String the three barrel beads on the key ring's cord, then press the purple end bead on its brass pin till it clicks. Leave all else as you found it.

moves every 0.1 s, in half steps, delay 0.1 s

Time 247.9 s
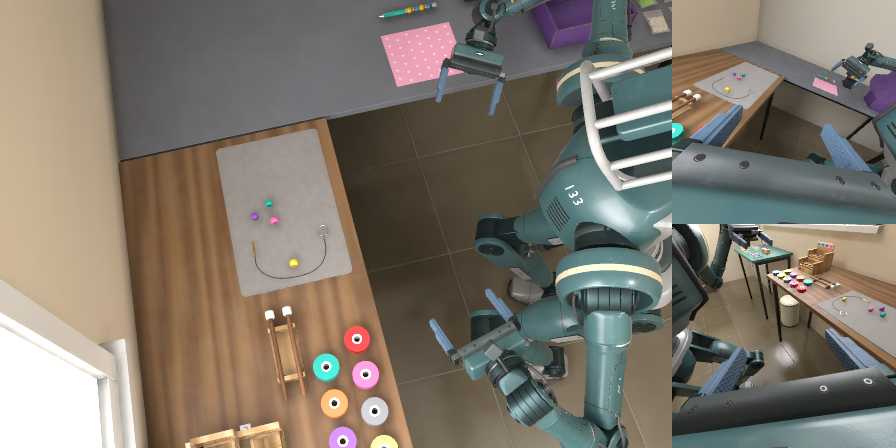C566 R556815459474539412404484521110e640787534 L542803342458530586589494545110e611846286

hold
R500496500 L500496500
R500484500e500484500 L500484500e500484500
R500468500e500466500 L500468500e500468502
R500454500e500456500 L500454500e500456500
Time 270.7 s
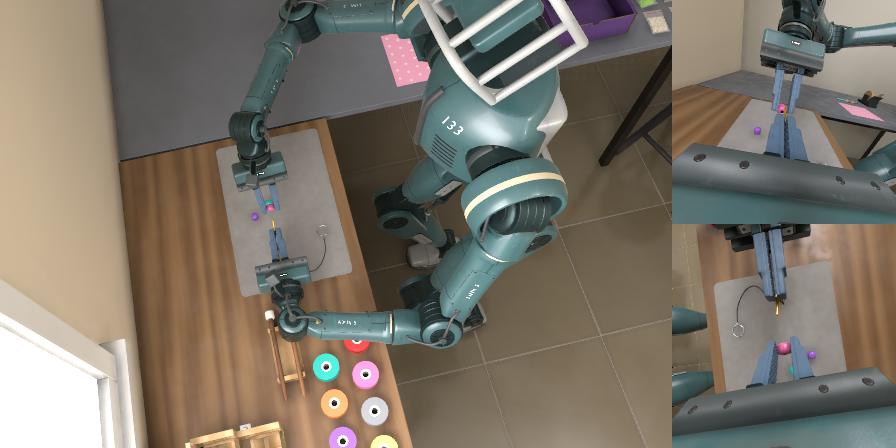C566 R447837412512591460404501473019e467790505 L449834396479503598598500521003e536834343

R503456490533508509500
R507474479529506509500
R507494471521506507500
R505506470511504504500
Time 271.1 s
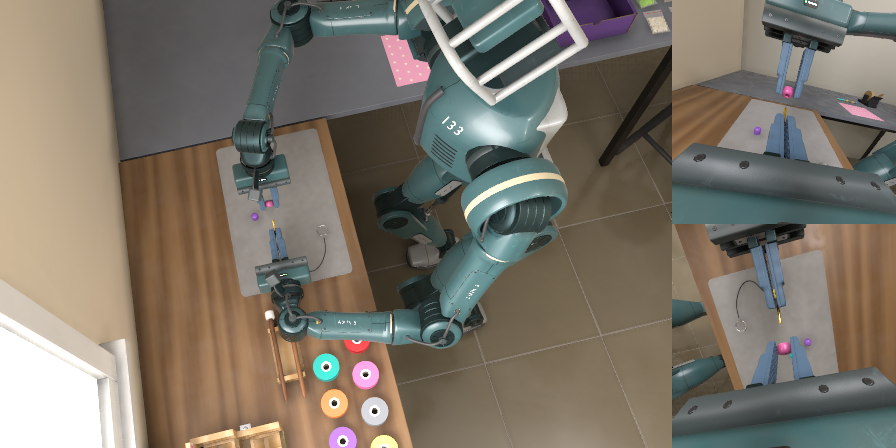C566 R448829409504598481402499478019e463779494 L449834396479503598598500521003e536834343

R504508482
hold
R501500498500500500500
hold
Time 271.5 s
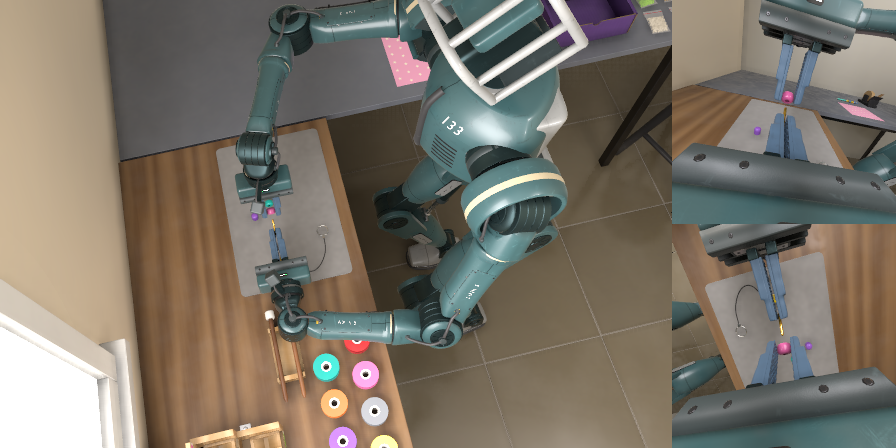C566 R448830406502599485402499480019e463778487 L449834396479503598598500521003e536834343

R500500500
hold
R501502498
R502506492
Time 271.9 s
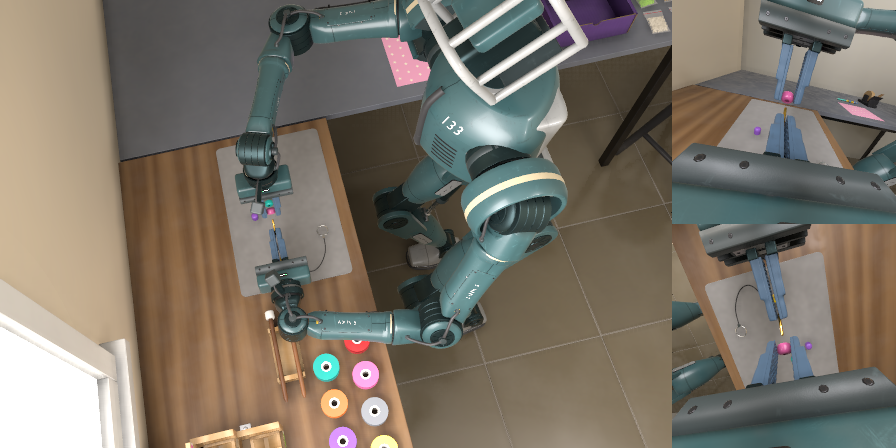C566 R448830406502599485402499480019e463778487 L449834396479503598598500521003e536834343

R502508488
R502510488
R502510488
R502510488
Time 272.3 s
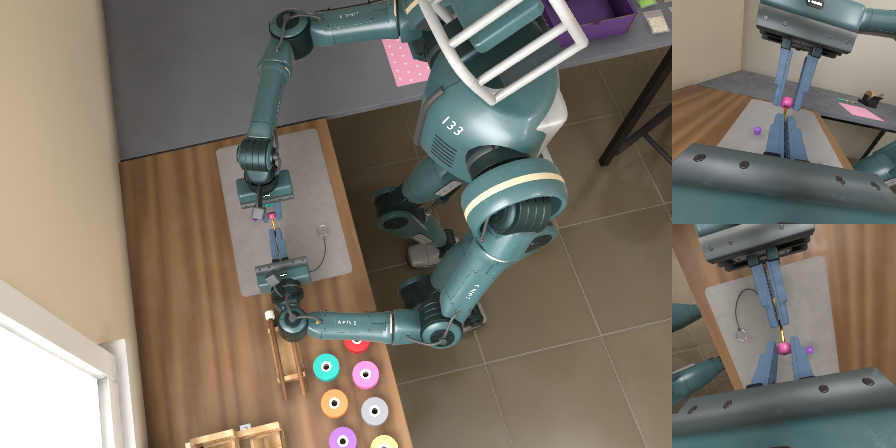C566 R449832403503599485402499480019e463779485 L449834396479503598598500521003e536834343

R502508488
R504508489
R503508490500500500510
R501504496500500500508
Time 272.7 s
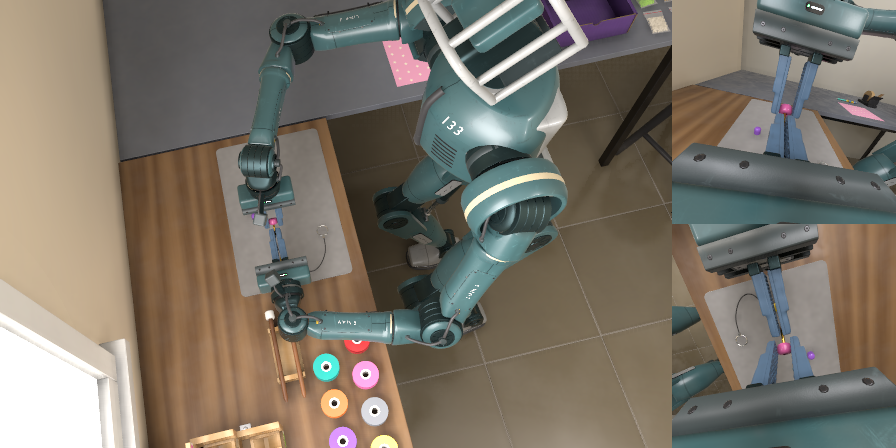C566 R449834401502599485402499480020e463780483 L449834396479503598598500521003e536834343

hold
hold
R499498504
R496494513
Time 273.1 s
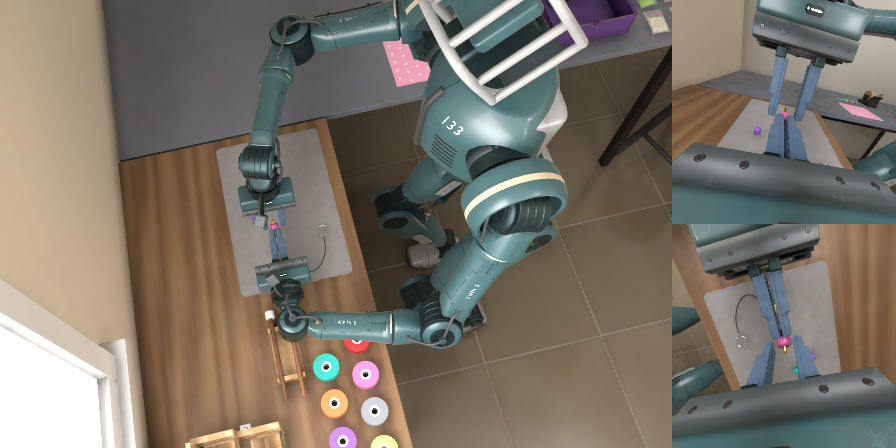C566 R450834400502599485402499480027e463780482 L449834396479503598598500521003e536834343

R496494518
hold
hold
R500500500500500500473
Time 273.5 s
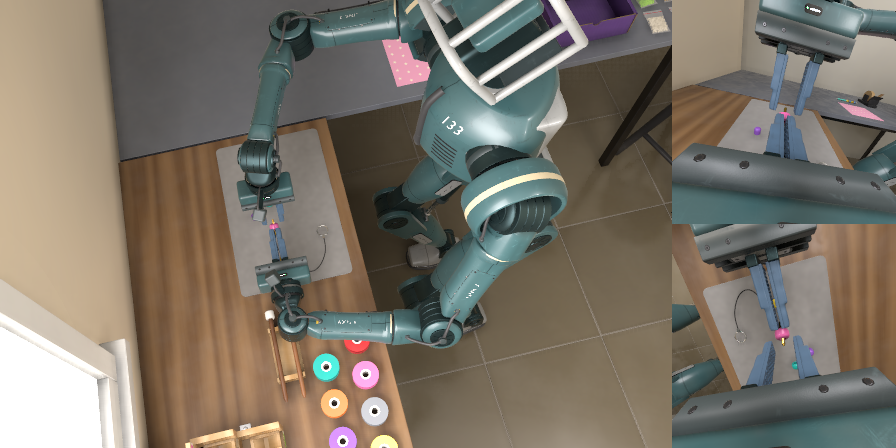C566 R449833403502599485402499480027e463779485 L449834396479503598598500521003e536834343

hold
hold
hold
hold
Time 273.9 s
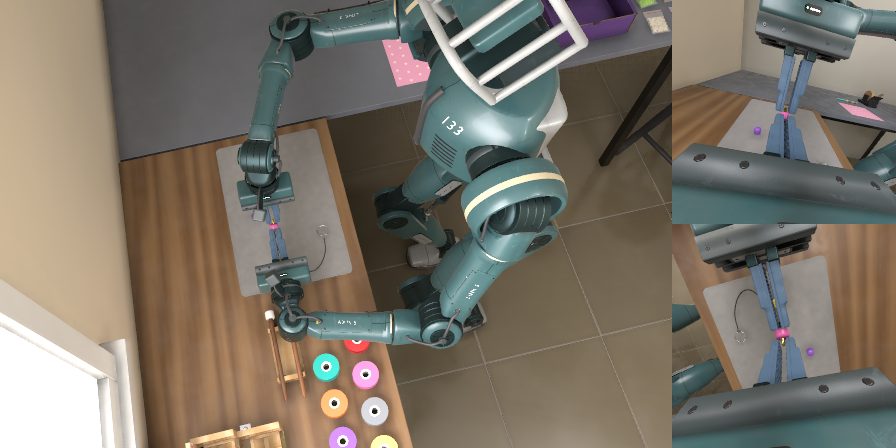C566 R449833403502599485402499480005e463779485 L449834396479503598598500521003e536834343

hold
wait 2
L498500499499498502526
hold
L500500500500500500500
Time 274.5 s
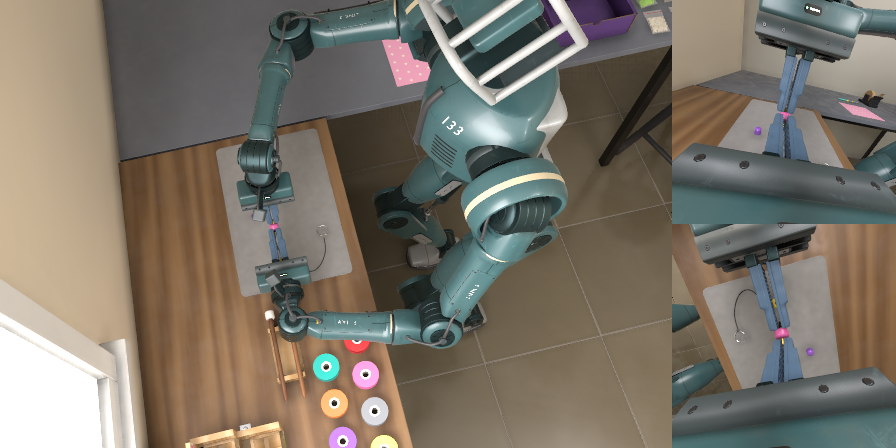C566 R449833403502599485402499480003e463779485 L449834396478503597598500522009e536834343

hold
hold
hold
hold
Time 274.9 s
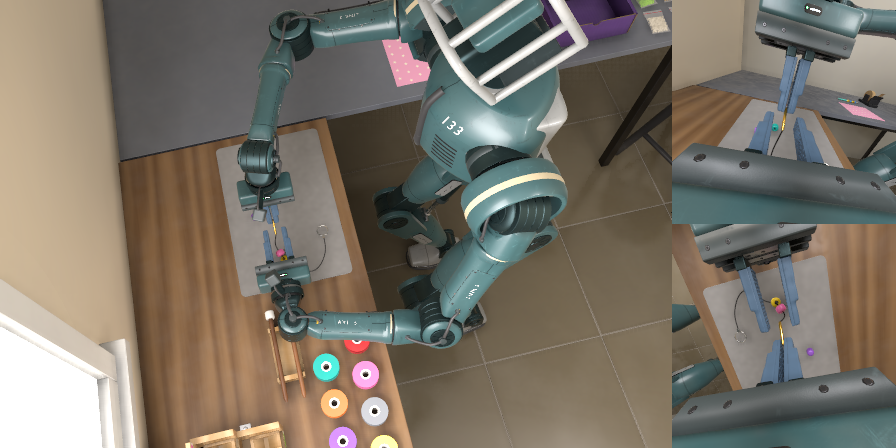C566 R449833403502599485402499480003e463779485 L449834396478503598598500522029e536834343

hold
hold
hold
hold
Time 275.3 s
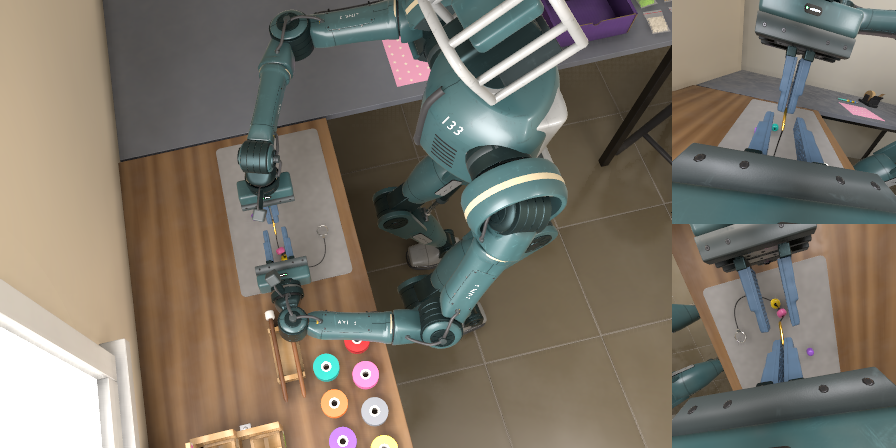C566 R449833403502599485402499480003e463779485 L449834396478503598598500522029e536834343

L500500500500500500471
hold
hold
hold
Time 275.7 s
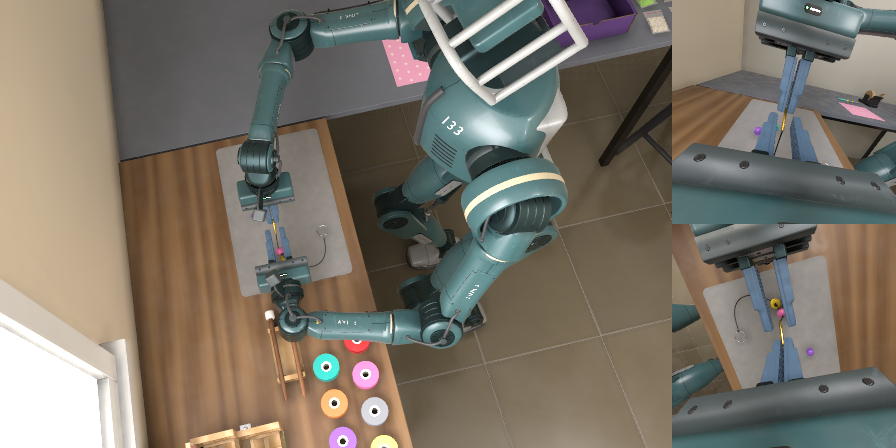C566 R449833403502599485402499480003e463779485 L449834396478503598598500522015e536834343

hold
hold
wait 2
R500500500500500500510
hold
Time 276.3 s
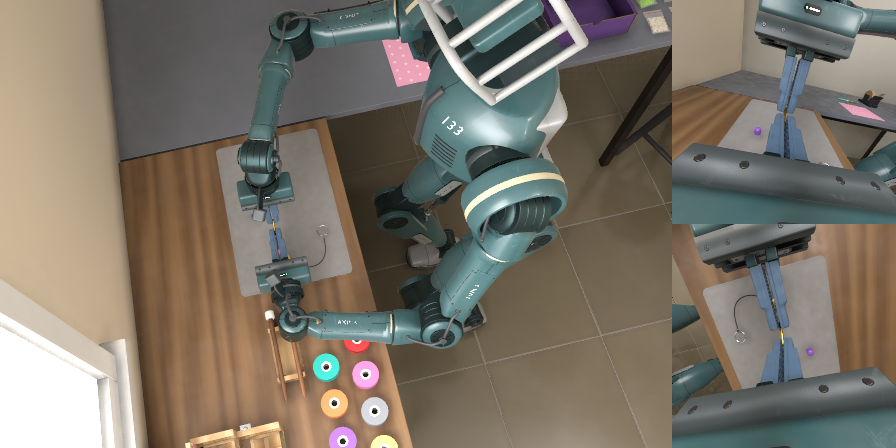C566 R449833403502599485402499480003e463779485 L449834396478503598598500522003e536834343

hold
hold
R499498504498500499521
R495492522490500497500
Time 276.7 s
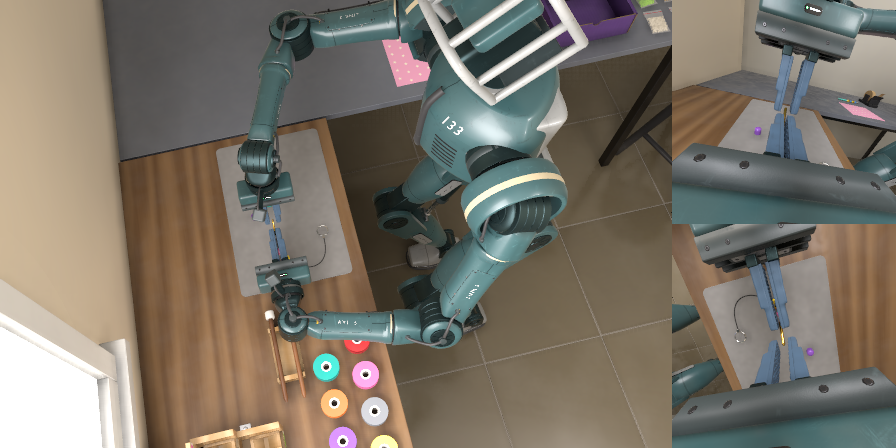C566 R449833403502599485402499480013e463779485 L449834396478503598598500522003e536834343

R491490541482498496500
R487496553473498493500
R487508553467500491500
R487522546465500493500
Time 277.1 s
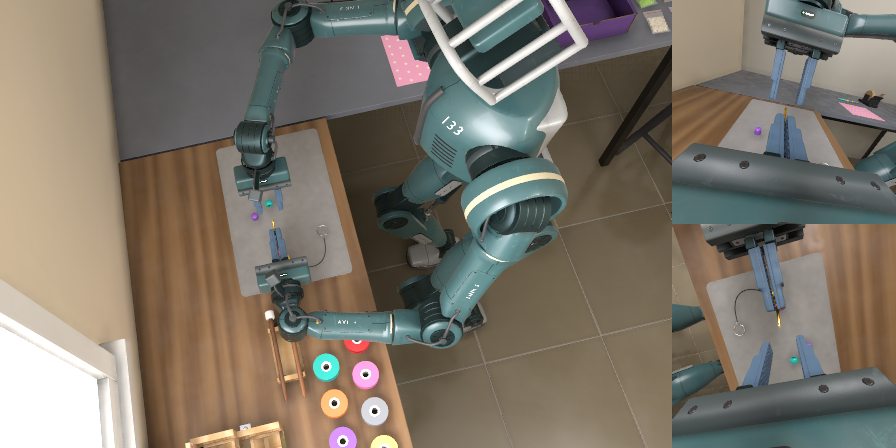C566 R447832410505596473402499479034e464782498 L449834396478503598598500522003e536834343

R489528541465498493500
R490528539465498491500
R488528538465500491500
R487530540463500492500
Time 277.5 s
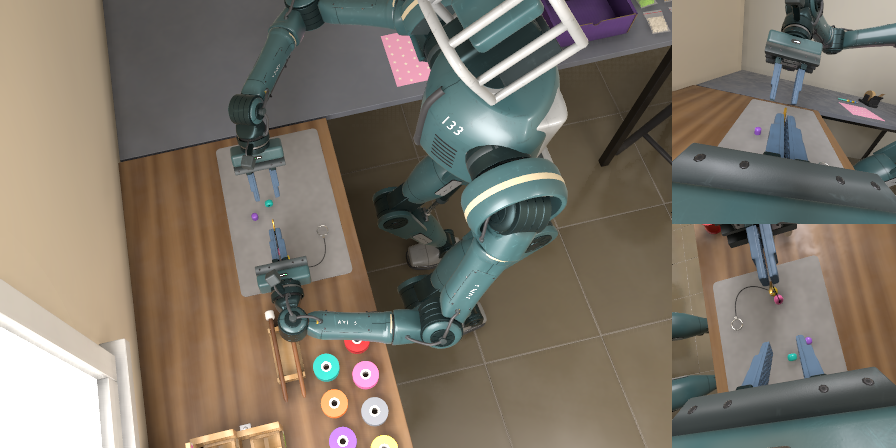C566 R445837420511585449402500478034e470791516 L449834396478503598598500522003e536834343

R490532537465498493500
R494536525469498492500
R496542513473500493500
R499542502480500496500
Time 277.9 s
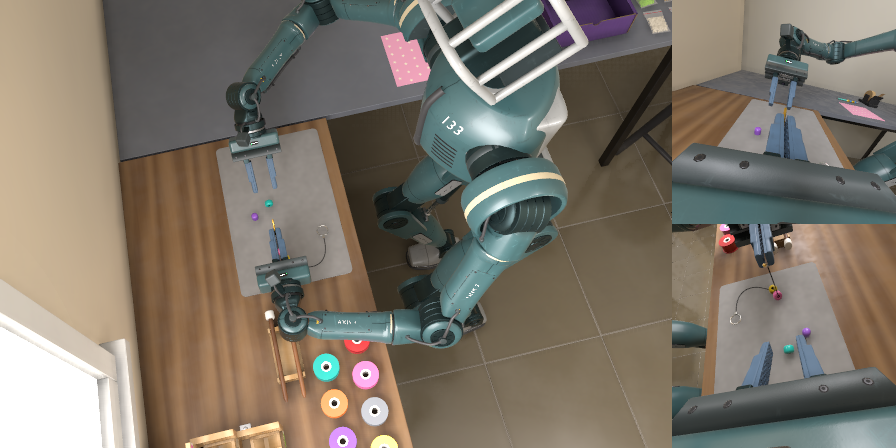C566 R443844427516568429402500478034e479800525 L449834396478503598598500522003e536834343

R502534494488500498500
R502518492
hold
hold
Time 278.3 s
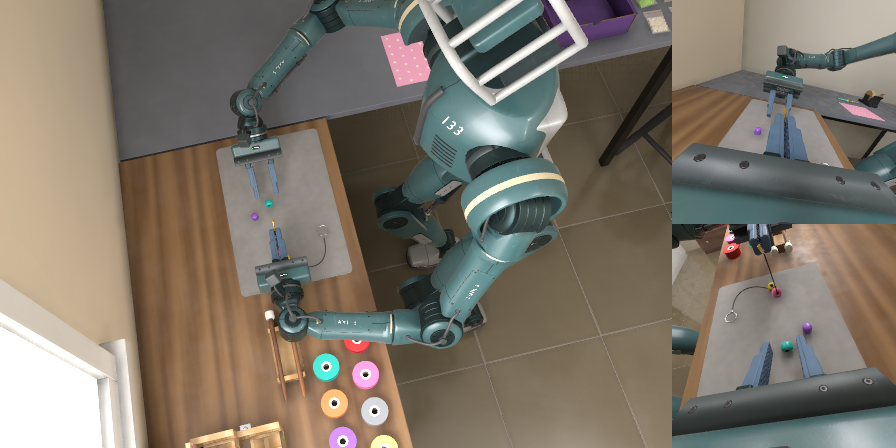C566 R443851427517560422402500478034e482806525 L449834396478503598598500522003e536834343

R499502497
R500516494
R502528488500498500500
R502530486
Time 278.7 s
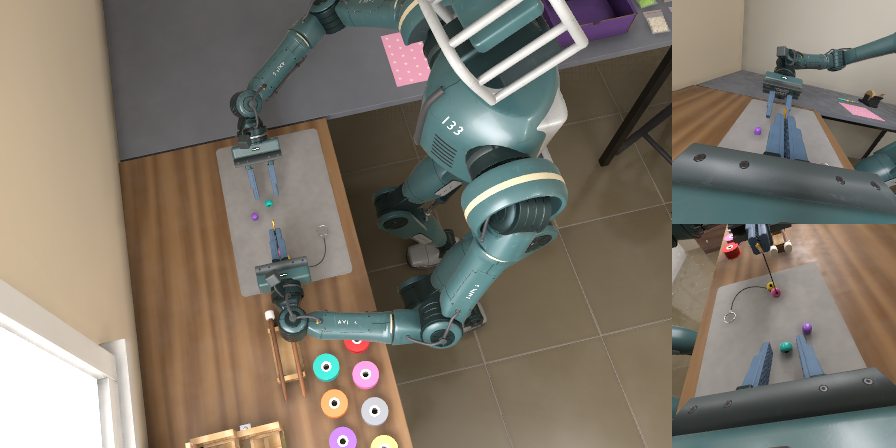C566 R443852426517560422402500478034e482806524 L449834396478503598598500522003e536834343

R502524488
R502514494
hold
hold
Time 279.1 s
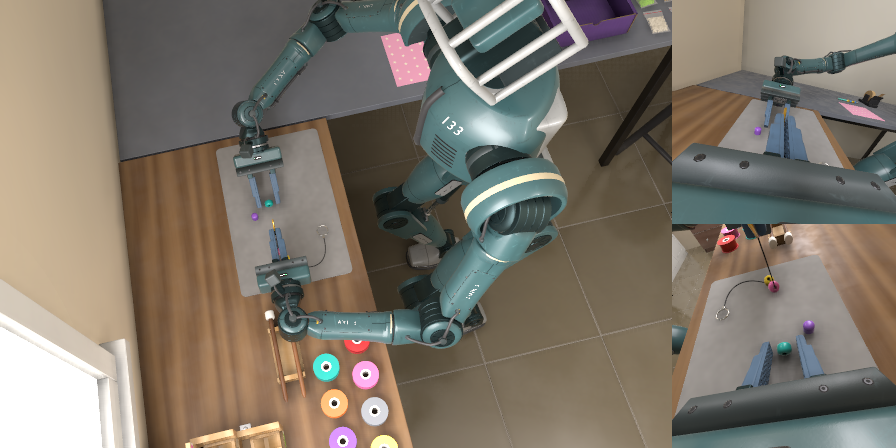C566 R443857424518560422403500477034e482809521 L449834396478503598598500522003e536834343

R500500500500500500466
hold
hold
hold
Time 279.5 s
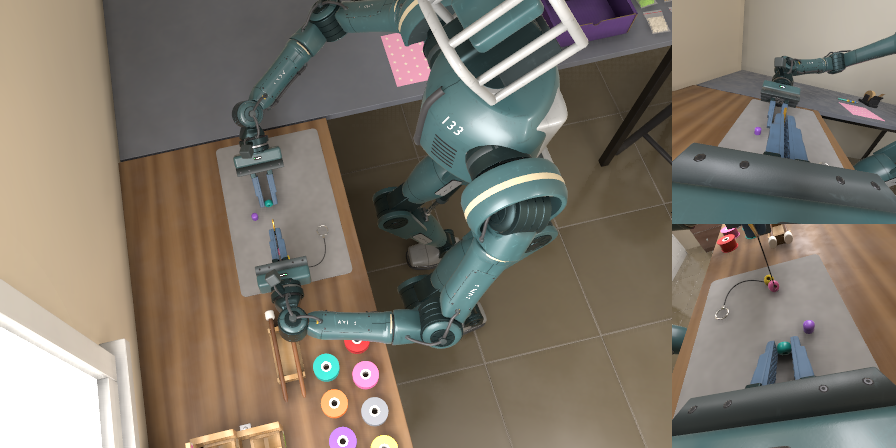C566 R443857424518560422403500477020e482809521 L449834396478503598598500522003e536834343

hold
hold
R502476492506500502500e487476502
R504452482514500502500
R505436477525500506500
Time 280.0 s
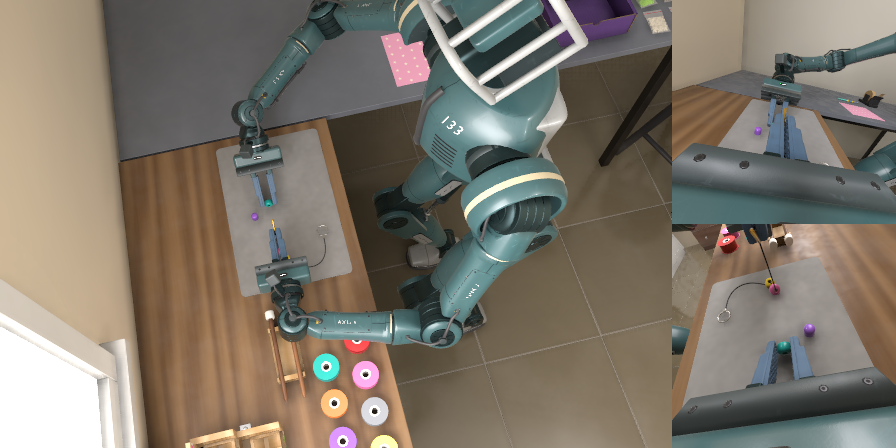C566 R443853422518563424403500477019e481807522 L449834396478503598598500522003e536834343

R509432473534502507500
R509432473537502508500
R510438476537502508500
R510442476537502508500
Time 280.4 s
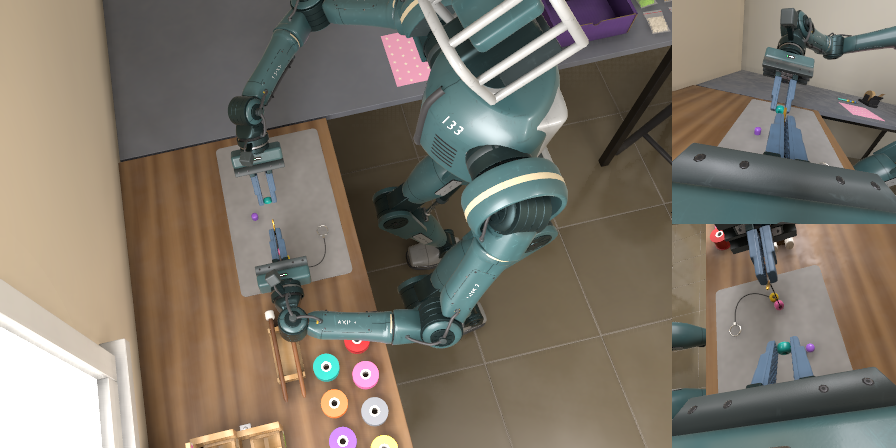C566 R445840417513580442402500478019e472795517 L449834396478503598598500522003e536833343

R510446476535502507500
R510458470534500507500
R510472463529500507500
R510492463522500505500
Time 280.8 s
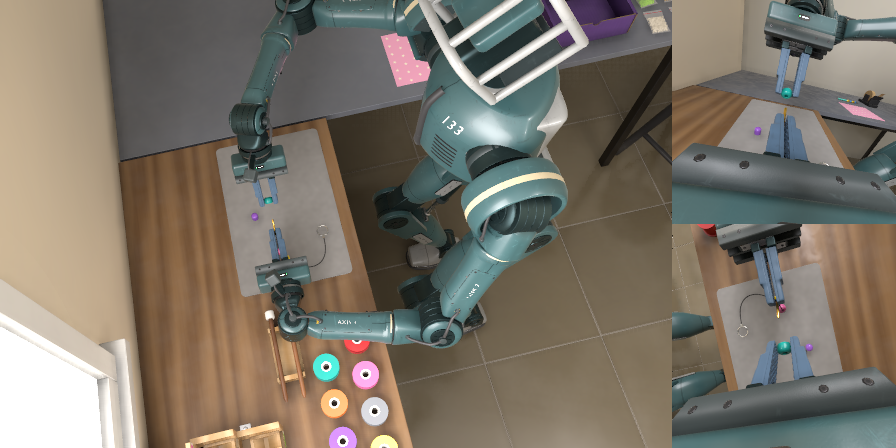C566 R447829411508593464402500479019e465782505 L449834396478503598598500522003e536833343

R508508469512502502500
R504510480
hold
hold
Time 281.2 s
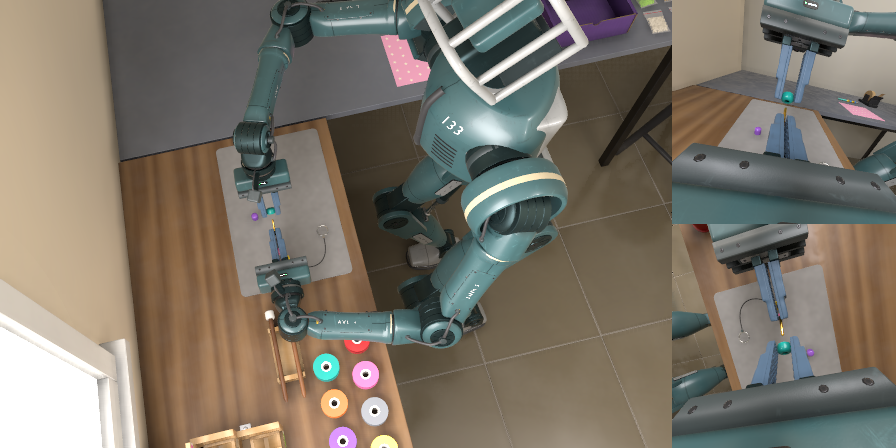C566 R448830406506596472402500480019e463779494 L449834396478503598598500522003e536833343

hold
hold
R502502494
R501506490502500501500
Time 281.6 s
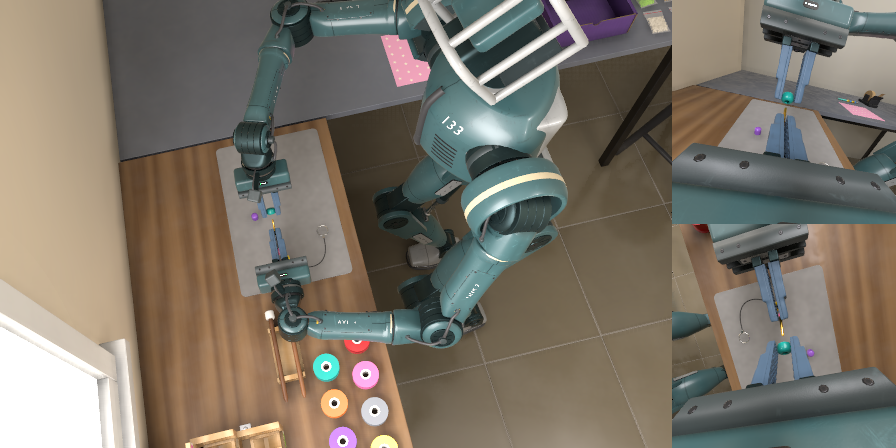C566 R448830405506596471402500480019e463780494 L449834396478503598598500522003e536833343

R502508486
R502508488
R502510488
R502510488
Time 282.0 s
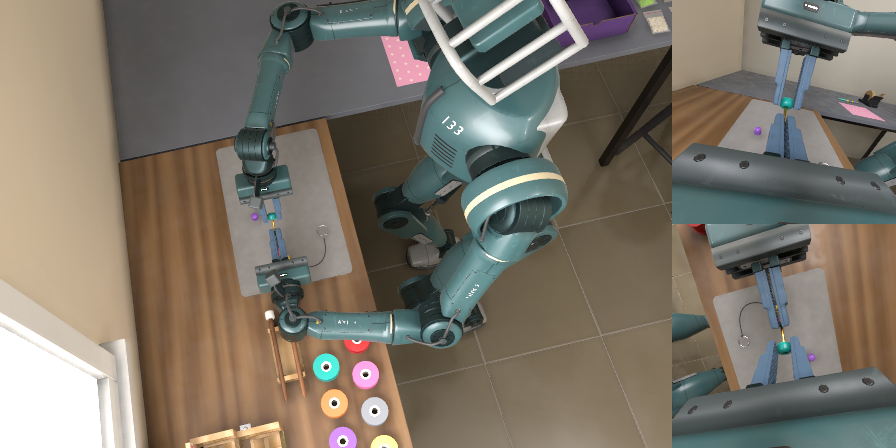C566 R449832403506596472402500480019e463780491 L449834396478503598598500522003e536833343

R502510486
R502508488500500500510
R502506494500500500508
R501502498
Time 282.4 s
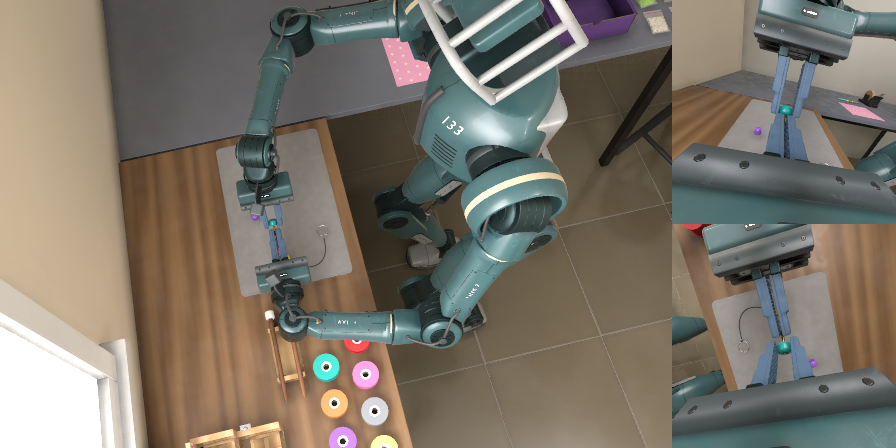C566 R449834400506596472402500480023e463781489 L449834396478503598598500522003e536833343

hold
R499498502
R499498510
R496498518
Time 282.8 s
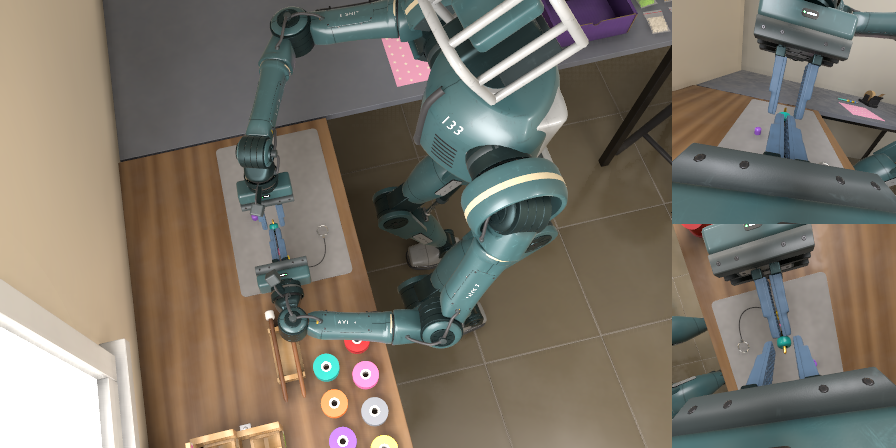C566 R449834400506596472402500480027e463781489 L449834396478503598598500522003e536833343

R498498514
R498500506
hold
hold
R500500500500500500473
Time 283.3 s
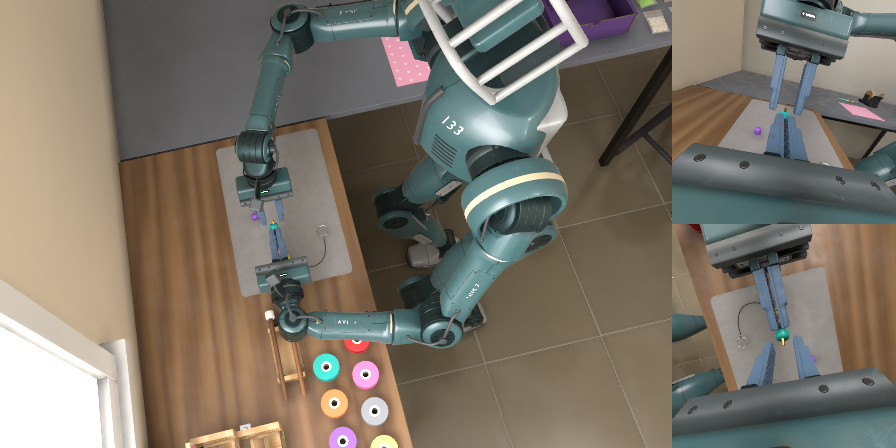C566 R449833403506596472402500480027e463781491 L449834396478503598598500522003e536833343

hold
hold
hold
hold
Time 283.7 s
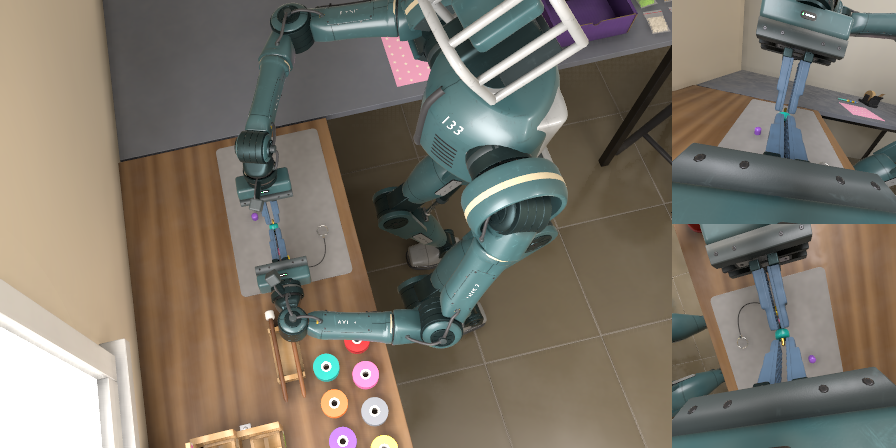C566 R449834403506596472402500480004e463781491 L449834396478503598598500522003e536833343

hold
hold
hold
L500500500500500500526
hold
